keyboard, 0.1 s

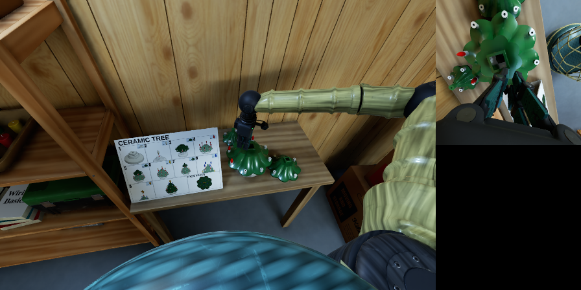R 116 670 581, -1 100 0, -44 0 -90, 11. Base. Head -19 49. Camera 847, 0 76 65, 100 0 0

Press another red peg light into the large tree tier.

> d7 f4 s19 q2 x11
